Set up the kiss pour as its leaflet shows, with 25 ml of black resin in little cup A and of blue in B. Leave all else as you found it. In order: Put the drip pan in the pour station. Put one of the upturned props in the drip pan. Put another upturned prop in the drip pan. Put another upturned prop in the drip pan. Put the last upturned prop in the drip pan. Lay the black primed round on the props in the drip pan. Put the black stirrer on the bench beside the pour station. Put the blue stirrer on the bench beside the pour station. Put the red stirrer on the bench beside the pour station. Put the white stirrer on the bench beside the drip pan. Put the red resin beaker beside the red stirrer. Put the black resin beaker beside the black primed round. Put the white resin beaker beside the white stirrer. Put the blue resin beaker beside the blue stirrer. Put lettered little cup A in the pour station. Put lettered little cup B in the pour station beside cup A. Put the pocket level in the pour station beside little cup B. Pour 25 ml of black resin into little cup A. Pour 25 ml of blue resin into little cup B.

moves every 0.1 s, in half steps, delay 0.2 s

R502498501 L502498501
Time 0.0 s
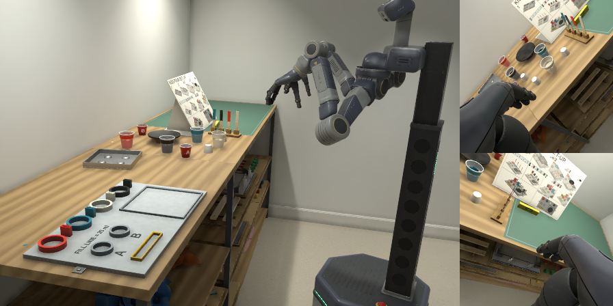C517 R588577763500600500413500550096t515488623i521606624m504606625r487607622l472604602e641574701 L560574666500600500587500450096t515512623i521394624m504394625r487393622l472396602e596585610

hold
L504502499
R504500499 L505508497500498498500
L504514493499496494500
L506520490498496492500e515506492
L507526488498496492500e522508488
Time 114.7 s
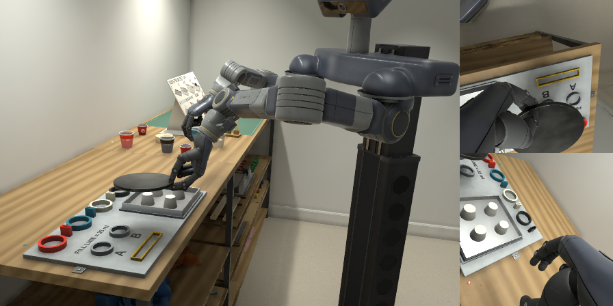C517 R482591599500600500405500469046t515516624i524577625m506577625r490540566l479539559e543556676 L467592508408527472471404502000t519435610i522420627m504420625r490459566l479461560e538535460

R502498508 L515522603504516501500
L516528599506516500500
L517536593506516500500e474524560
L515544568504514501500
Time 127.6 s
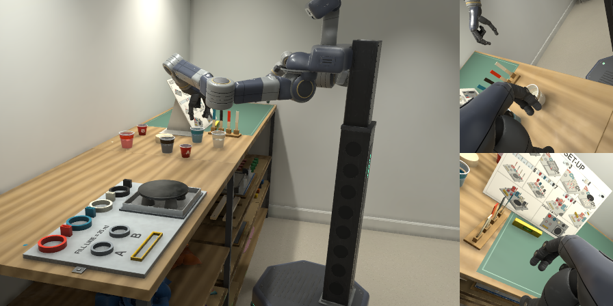C517 R551592792500600499407500536046t515516624i524577625m506577625r490540566l479539559e649559794 L477592686500600499429500430056t515489625i524418625m506418625r490459566l479461560e499556603

B503490490
hold
hold
hold
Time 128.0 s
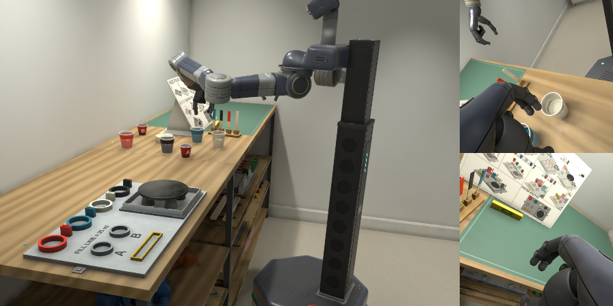C517 R560591803500600500409500541046t515516624i524577625m506577625r490540566l479539559e660559803 L479592702500600499425500434056t515489625i524418625m506418625r490459566l479461560e496556623

hold
hold
hold
hold
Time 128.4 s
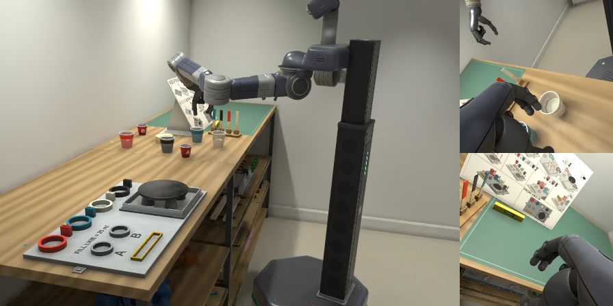C517 R560592803500600500409500542046t515516624i524577625m506577625r490540566l479539559e660559803 L479592702500600500425500434056t515489625i524418625m506418625r490459566l479461560e495556624

hold
hold
hold
Lt500503500i499496500m500505498
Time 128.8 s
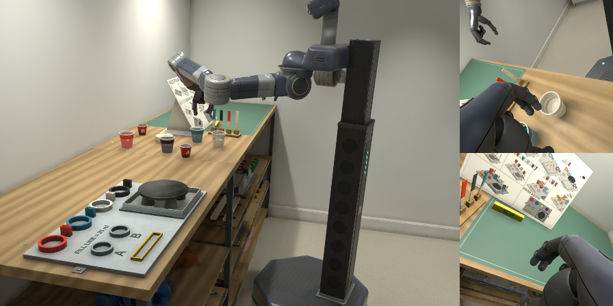C517 R560591803500600500409500542046t515516624i524577625m506577625r490540566l479539559e660559803 L479592701500600500425500434056t515489625i524418625m506418625r490459566l479461560e495556624

Lt500510501i497488501m499518489
Lt500518500i495483500m499532472
Lt500520498i494484499m500532460
Li494488497m502520462
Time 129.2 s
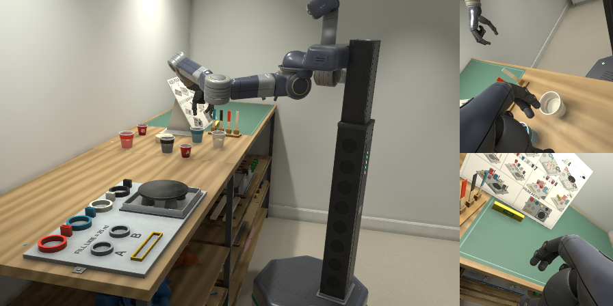C517 R560592803500600500409500542046t515516624i524577625m506577625r490540566l479539559e660559803 L479592701500600500425500434061t515498625i521407626m504436614r490459566l479461560e495556624

Lt500507498
hold
Lm500500496
Lm500500498
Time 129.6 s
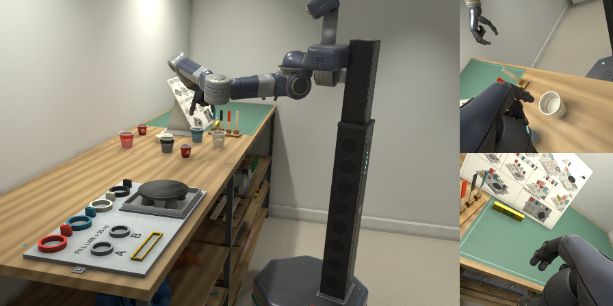C517 R560591803500600500409500542046t515516624i524577625m506577625r490540566l479539559e660559803 L479592701500600500425500434071t515511623i515395624m506456576r490459566l479461560e495556624

R500498498 L502498500t500494502i500505502
R482498494500486500500 L507498521500498500500t500484502i500517502
R458500490500468500500 L517498551500494500500t500484501i500518501
R445500487500454500500 L524496579500488500500i500512500e485494547
R443500487500444500500 L528492596500486500500t500492499i500510499e485486555
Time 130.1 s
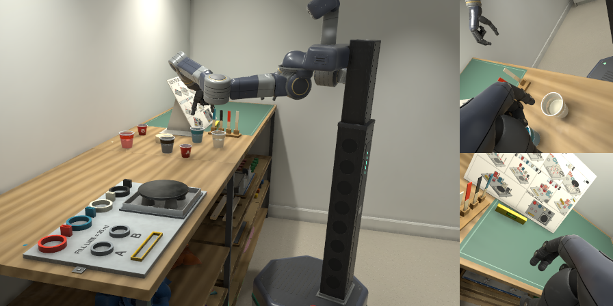C517 R557591802500600500406500535046t515516624i524577625m506577625r490540566l479539559e658559804 L480592705500600500426500433056t515502625i515406626m506456574r490459566l479461560e495556625

R448498488500442500500 L532490603500484500500t500488500i500513500e485484565
R451498487500442502500 L534488603500482502500t500486500i500513500
R451498485500442502500 L531490601502480501500t500488500i500512500
R449498486500442500500 L531490601502478501500t500491500i500505500
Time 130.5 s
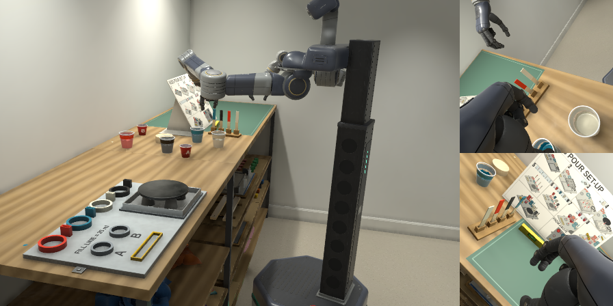C517 R544591800501600500400501494046t515516624i524577625m506577625r490540566l479539559e646561810 L486590726501600499434500425035t515489624i515421625m506456574r490459566l479461560e492554637

R445498487500448500500e418500518 L532492603502478500500t500492500i500504500e500482574
R445500485500454502500e421496514 L530496604500478500500t500499500i500501500e505478577
R464500488500472502500 L530504602500476502500t501492498i501512498m500500499r500500499l500500498e509486578
R488498495500490502500 L531512599502474501500t500497500i500503500m499500500r500501500l500500499e513490577
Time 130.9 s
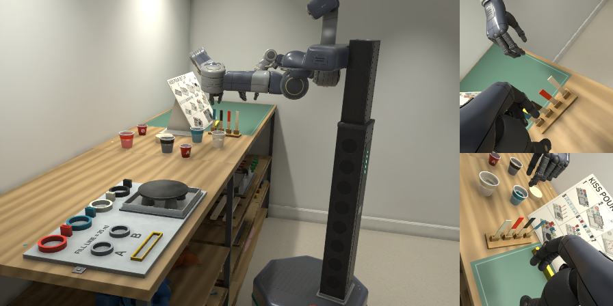C517 R531592797500600500413500450046t515516624i524577625m506577625r490540566l479539559e626563815 L493589752501600499448499414019t515477624i515429625m506456574r490459566l479461560e491550657

R501498498 L528526578502474501500t501488498i501510498m500500499r500500499l500500499e512500557
L519538551502478501500t499502501i499497501m500500501r500500501l501500501
L506530523502488501500t500496499i500505499m501500500r500499500l501500500
L499512504t499505501i499495501m500500501r500500501l500500501
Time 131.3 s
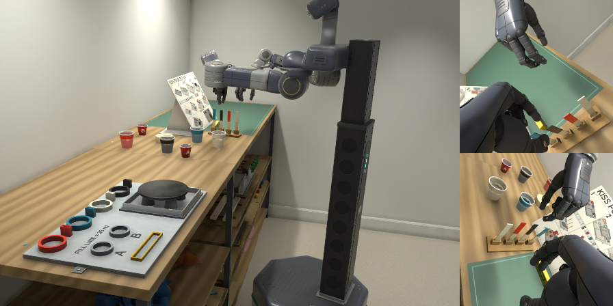C517 R529592797500600500416499447046t515516624i524577625m506577625r490540566l479539559e623563815 L498593769500600499463500407008t515470623i516437624m506457574r490460565l478461559e493548669

L500500498500498500500
Lt500503501
hold
hold
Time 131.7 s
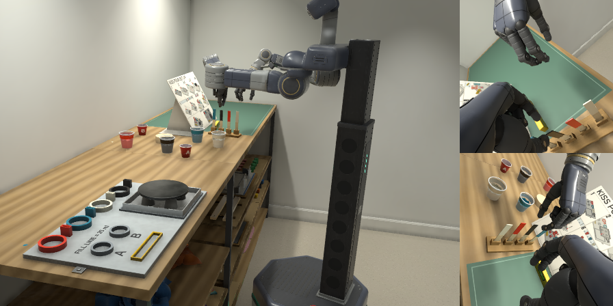C517 R529592796500600500415499447046t515516624i524577625m506577625r490540566l479539559e623563815 L498596771500600500467500406013t515473624i515434625m506456574r490460566l478461560e494550671

hold
L500518494t500494500i500504500
L500538494502500500500
L501544496t500494500
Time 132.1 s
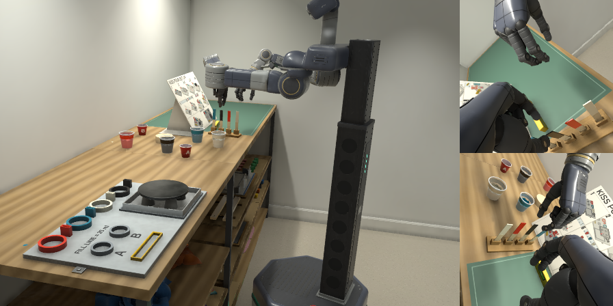C517 R529592797499600500415499447046t515516624i524577625m506577625r490540566l479539559e623563815 L499596771500600500467500406014t515473624i515433625m506456575r490460566l478461560e494550671

L499538496t500495500i500504500
L499522496t500496500i500504500
Lt500496500
L501498498t500495500i501504500
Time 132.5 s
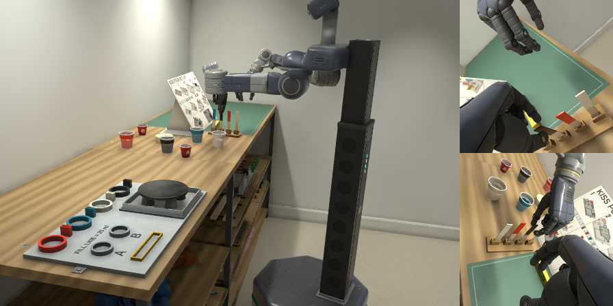C517 R529592797500600500415499447046t515516624i524577625m506577625r490540566l479539559e623563815 L498605771500600500467500406003t515466625i515438625m506457574r490460566l478461560e494556670

Lt500495500i501504500
Lt500495500i501504500
Lt500495500i500504500
Li500504500
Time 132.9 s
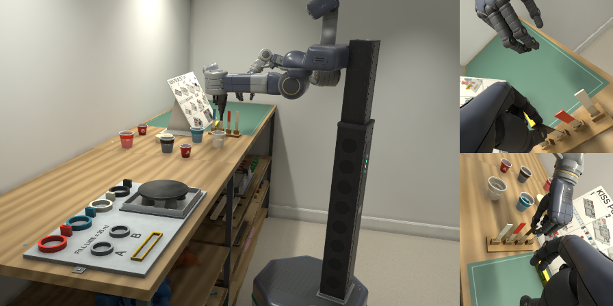C517 R529592797499600500415499447046t515516624i524577625m506577625r490540566l479539559e623563815 L498605771500600500467500406000t515460625i516443625m506457574r490460566l478461560e494556670

Lt500499499
Lt500496498i500504498m500500499r500500499l501500499
Lt500495498m500500497r500500497l501500497
L501496498t501493498
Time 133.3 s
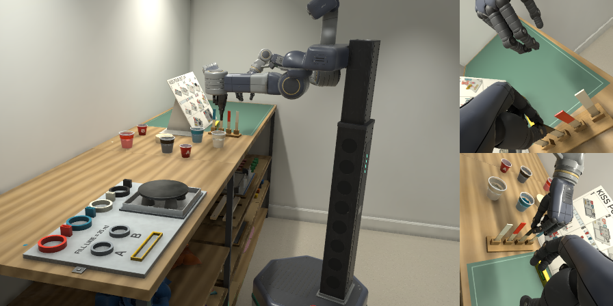C517 R529592797499600500415499447046t515516624i524577625m506577625r490540566l479539559e623563815 L498605771500600500467500406000t515459625i516445626m506457574r490460566l478461560e494556670

L501482498i501504499m500500497r500500497
L501464496m500500497r500500497l500499498e500476498
L499454486500486500500t500496499m500500497r500499498
L491450473500470502500
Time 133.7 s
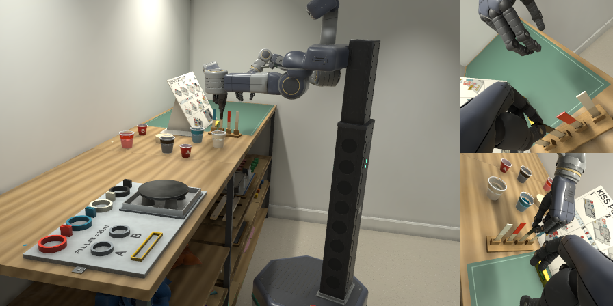C517 R529592797500600500415499447046t515516624i524577625m506577625r490540566l479539559e623563815 L498603771500600500467500406000t515457624i516444625m506456571r490460563l479461557e494555670

L483458447502456500500
L472466422502448500500e492448411
L466474403502444500500e500442401
L461478394502442500500e511442394
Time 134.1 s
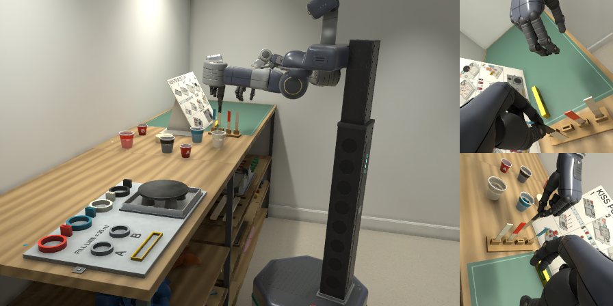C517 R529592797499600500415499447046t515516624i524577625m506577625r490540566l479539559e623563815 L494593761500600501497501400000t515458624i517444625m506456569r490459561l479460556e492543656

L459482386502442500500e518458399
L459486385500444498500e517500401
L458486383500446498500e517530403
L456488383500448500500e522540406
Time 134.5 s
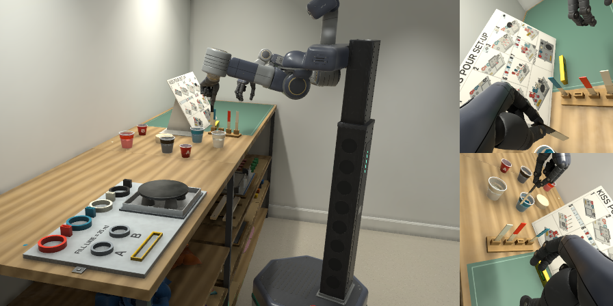C517 R529592796499600500415499447046t515516624i524577625m506577625r490540566l479539559e623563815 L487589740499600502534503406000t515458624i517444625m506456569r490459561l479460556e494534638

L456488383500448500500e528540413
L456490381500448500500e535526419
L456490381500450500500e543506425
L456492383500450500500e547494433
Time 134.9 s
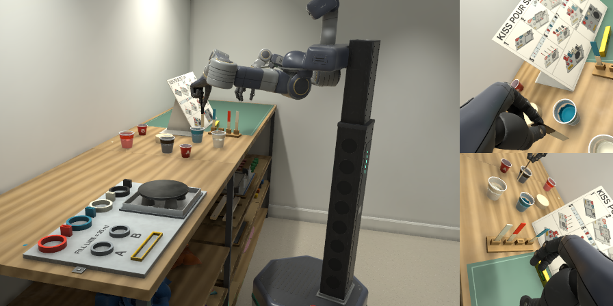C517 R529592796500600500415499447046t515516624i524577625m506577625r490540566l479539559e623563815 L477586714498600503568503427000t515458624i517444625m506456569r490459561l479460556e499541617

L456494383500450500500e549492440
L458494383500452500500e550492446
L456494383500452500500e550490452
L456494383498452500500
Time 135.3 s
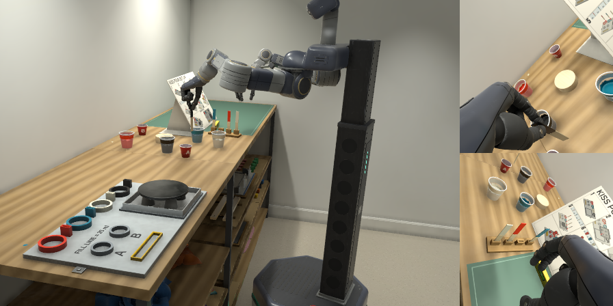C517 R529591796500600500415499447046t515516624i524577625m506577625r490540566l479539559e623563815 L466585685497600502592504462000t515458624i517444625m506456569r490459561l479460556e513541597

L456496383498452500500
L456496383500450500500e536498472
L458498383500450500500e532490480
L458498383498450500500e525490485
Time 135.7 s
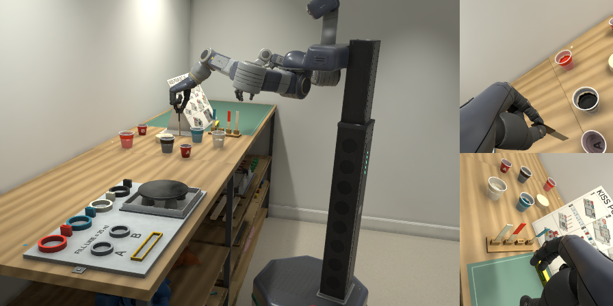C517 R529591796500600500415499447046t515516624i524577625m506577625r490540566l479539559e623563815 L457584663496600501600504493000t515458624i517444625m506456569r490459561l479460556e521541591

L459498385498450500500e518496489
L457498385499450502500e511500493
L456500383499450502500e504494499
L457504385500450500500e497496503
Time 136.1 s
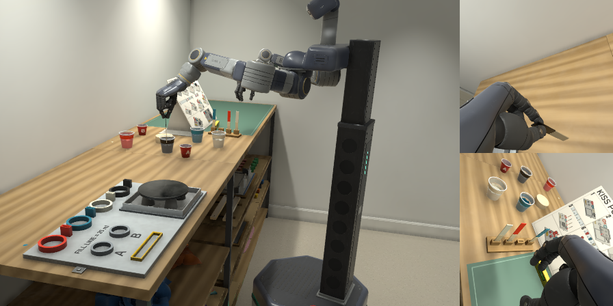C517 R529591796500600500415499447046t515516624i524577625m506577625r490540566l479539559e623563815 L446584634496600499593504536000t515458624i517444625m506456569r490459561l479460556e528539586

L457504385500448500500e487502507
L459504385498446500500e477502514
L459506386497444503500t501495499m500500499r500500499l500500499e468502520
L458510391499444502500e459508527
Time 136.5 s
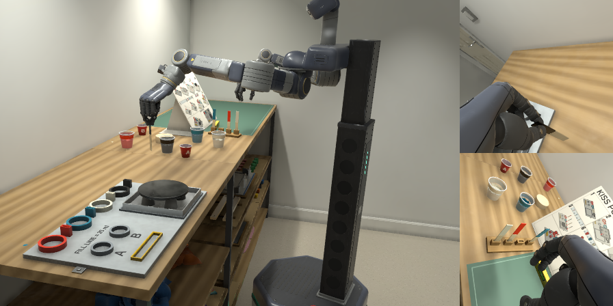C517 R529591796500600500415499447046t515516624i524577625m506577625r490540566l479539559e623563815 L437585611496600498576504565000t515458624i517444625m506456569r490459561l479460556e527539587

L462512398498444500500e451512535
L465516408498444500500e441514546
L472524429498444500500e439520554
L479526450498448500500e439518563
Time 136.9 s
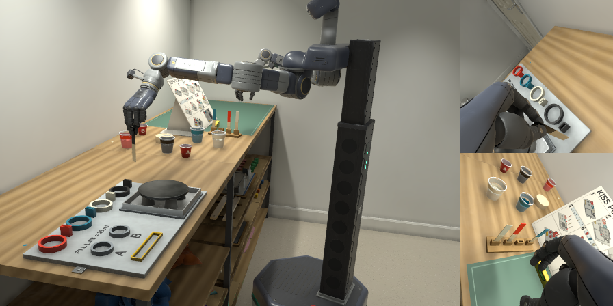C517 R529591796500600500415499447046t515516624i524577625m506577625r490540566l479539559e623563815 L427588585498600496537505593000t515457625i517444626m506456568r490459561l478460555e516541595

L492516475498468500500e459512543
hold
hold
hold
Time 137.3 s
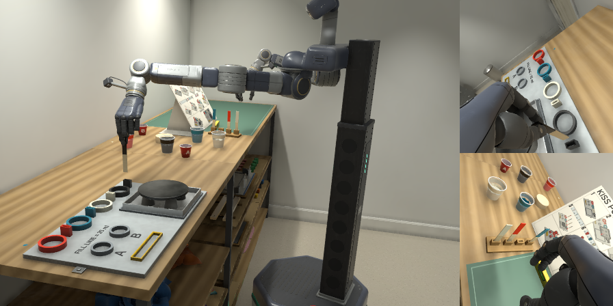C517 R529592796500600500415500447046t515516624i524577625m506577625r490540566l479539559e623563815 L424592578499600495512505599000t515457625i517444626m506456568r490459561l478460555e508544603

hold
L500500502
L499500504
L501498506
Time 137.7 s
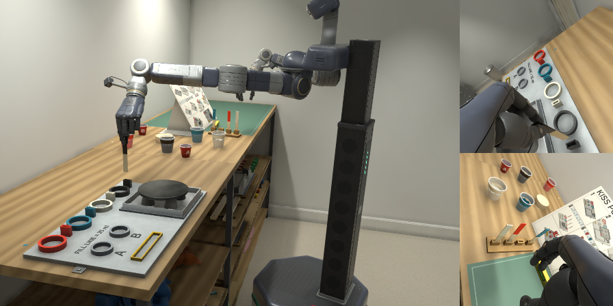C517 R529591796500600500415499447046t515516624i524577625m506577625r490540566l479539559e623563815 L424592578499600495513506599000t515457625i517444626m506456568r490459561l478460555e508544602

L503498503
hold
hold
L501516504
L500530508
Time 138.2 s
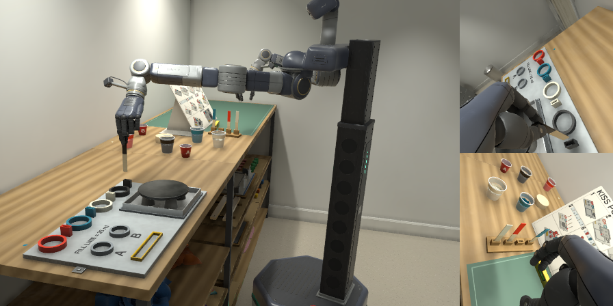C517 R529591796500600500415500447046t515516624i524577625m506577625r490540566l479539559e623563815 L424592578499600495513506599000t515457625i517444626m506456568r490459561l478460555e508544603

L500528508500502502500
L503520503
L506524500500500500500
L504528501
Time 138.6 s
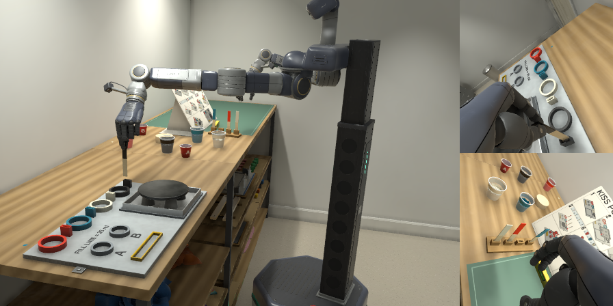C517 R529592796500600500415500447046t515516624i524577625m506577625r490540566l479539559e623563815 L423597580498600495513505599000t515457625i517444626m506456568r490459561l478460555e508547603

L502520501
hold
hold
hold
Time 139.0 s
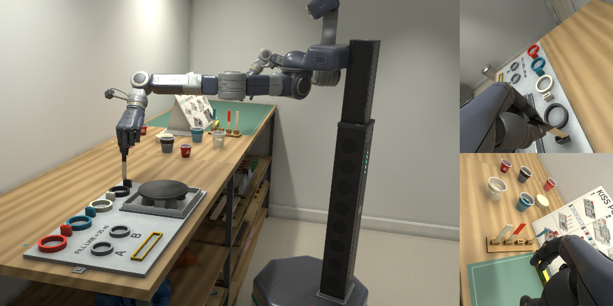C517 R529591796500600500415500447046t515516624i524577625m506577625r490540566l479539559e623563815 L424602580498600495513506599000t515457625i517444626m506456568r490459561l478460555e508549602

R481500488500492500500 L506486499
R456500474500484500500 L507472496500498500500
R440498466500474500500 L507466494501496498500
R436498465502468500500 L507468496501496498500
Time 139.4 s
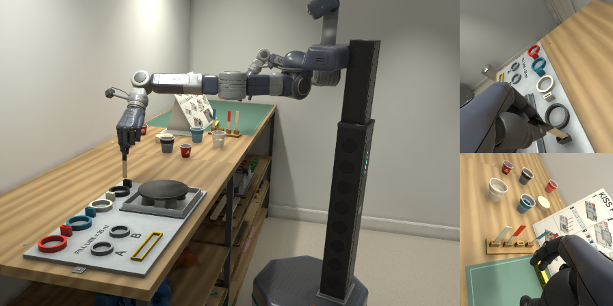C517 R524592793500600500419500442046t515516624i524577625m506577625r490540566l479539559e617563816 L425599579498600495513506599000t515458625i517444626m506456568r490459561l478460555e508548602

R438500466500466500500e411484489 L506480499
R442498467500466500500 L504492501500498500500
R447498468500466500500 L504496501
R444500467500466500500
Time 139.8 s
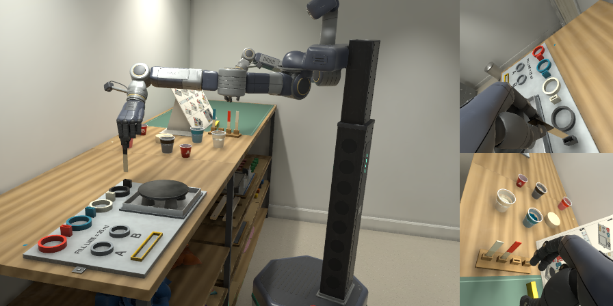C517 R510592786501600500436500423046t515516624i524577625m506577625r490540566l479539559e598560813 L425595579500600495511505599000t515458625i517444626m506456568r490459561l478460555e508546602

R440500467500466502500
R438498466500466502500
R442498467500472500500
R452500471500480500500
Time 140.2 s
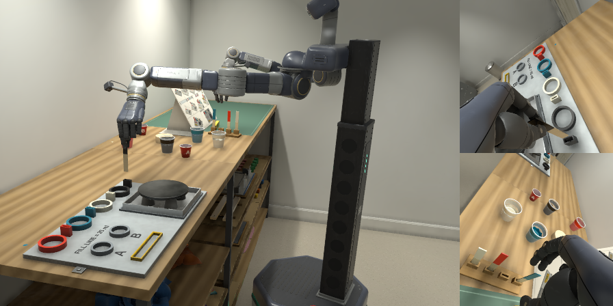C517 R496592779501600500458500409046t515516624i524577625m506577625r490540566l479539559e578558805 L425595579500600495510505599000t515458625i517444626m506456568r490459561l478460555e508546602

R473500484
R495498495
Lt502496498
hold
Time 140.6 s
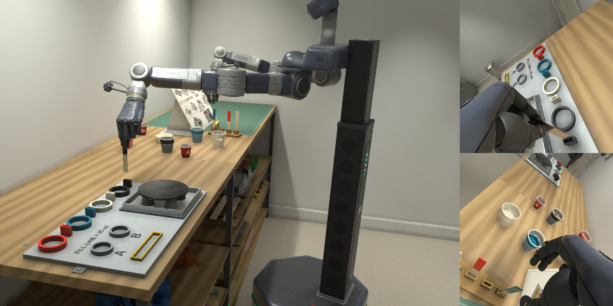C517 R489592774501600500467500406046t515516624i524577625m506577625r490540566l479539559e569556798 L425595579500600495510505599000t515458625i517444626m506456568r490459561l478460555e508546602

hold
hold
R502500501 L504500499
R505500503
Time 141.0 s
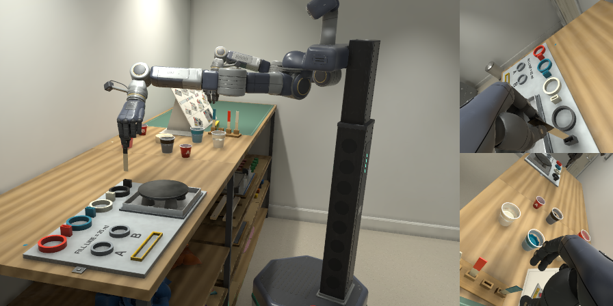C517 R489592774501600500466500406046t515516624i524577625m506577625r490540566l479539559e569556799 L425595579500600495510505599000t516458624i517445625m506456568r490459561l478460555e508546602

L504496499
R505500503
hold
hold
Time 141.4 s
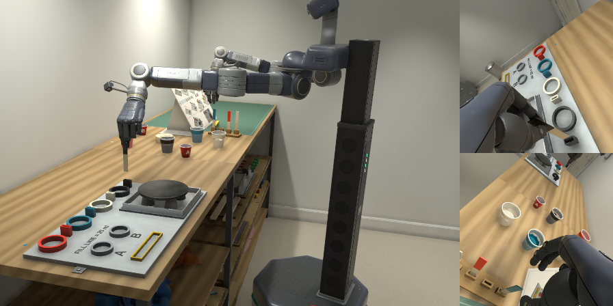C517 R489592775501600500466500406046t515516624i524577625m506577625r490540566l479539559e569556799 L425595578500600495510505599000t516458624i517445625m506456568r490459561l478460555e508546602

L505500505490502494500
L508500506483504488500
L506498507485504491500
hold
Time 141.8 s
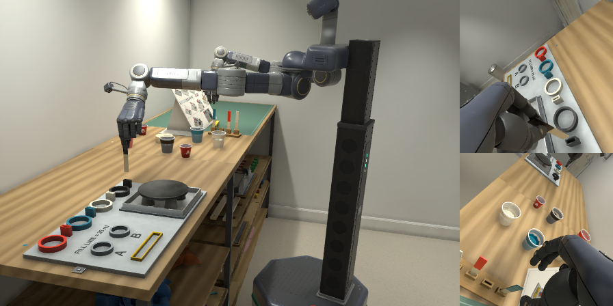C517 R489592775501600500466500406046t515516624i524577625m506577625r490540566l479539559e569557799 L426595579503600491512509599000t516458624i517445625m506456568r490459561l478460555e507546603

hold
hold
hold
hold
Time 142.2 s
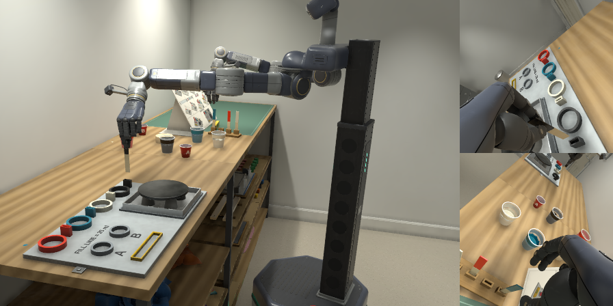C517 R489592775501600500466500406046t515516624i524577625m506577625r490540566l479539559e569557799 L426595579505599486513513598000t516458624i517445625m506456568r490459561l478460555e506546604

L504498501
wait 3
L503514503e492500508
Re498492499 L501528506e494508508
L501524504
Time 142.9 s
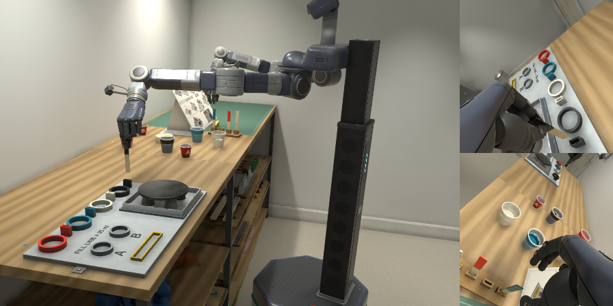C517 R489592775501600500466500406046t515516624i524577625m506577625r490540566l479539559e569557799 L426596579505599486513513598000t516458624i517445625m506456568r490459561l478460555e506546604

L501518504500500500500
L502524501
L504528501
L504518501
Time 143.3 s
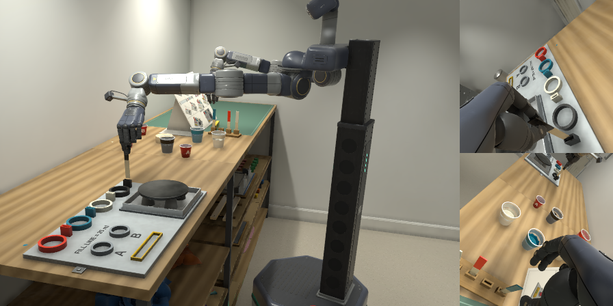C517 R489592775501600500466500406046t515516624i524577625m506577625r490540566l479539559e569556799 L426601580505599486513513598000t516458624i517445625m506456568r490459561l478460555e506548605

hold
L502498501
hold
L504500501
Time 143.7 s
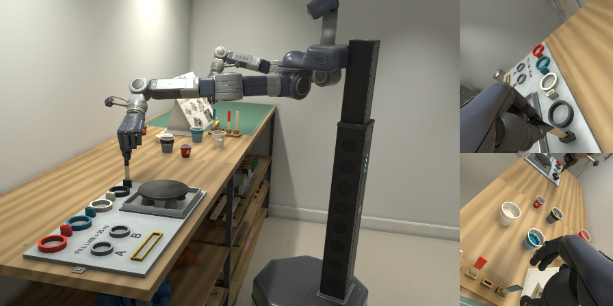C517 R489592775501600500466500406046t515516624i524577625m506577625r490540566l479539559e569556799 L426605580505599486513513598000t516458624i517445625m506456568r490459561l478460555e506550605

L505512497505502503500
L506526492508502506500
L507520494507502504500t500495499
hold
